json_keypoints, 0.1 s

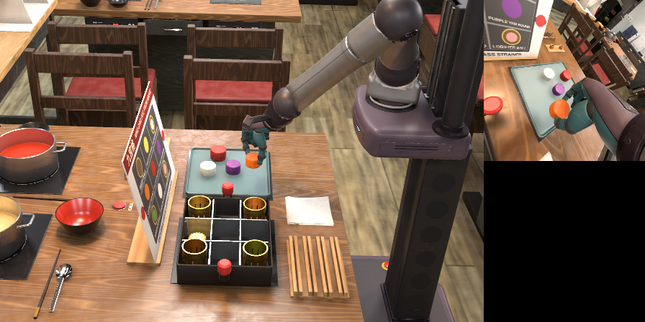R 428 73 116, 0 0 -100, 58 -82 0, 24, tips 15 19 124, 15 73 125, 7 44 69, -10 41 62, -22 39 56. Base. Camera 473 1589 1060, -1 -84 -54, -100 -1 3
{"arm": {"points": [427.5, 72.9, 236.1, 414.8, 91.6, 116.2, 440.4, 55.3, 116.0], "thumb": [14.8, 18.8, 124.3], "index": [15.3, 72.6, 125.2], "middle": [6.8, 43.7, 69.4], "ring": [-10.1, 41.1, 61.9], "little": [-21.5, 39.5, 56.4]}, "base": [0.0, 0.0, 0.000]}

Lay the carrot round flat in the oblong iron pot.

{"arm": {"points": [441.7, 142.9, 253.9, 433.1, 155.3, 133.9, 450.0, 131.3, 133.8], "thumb": [14.9, 22.5, 124.4], "index": [14.9, 68.8, 124.5], "middle": [6.7, 43.7, 69.3], "ring": [-10.2, 40.8, 61.9], "little": [-21.2, 39.4, 56.9]}}
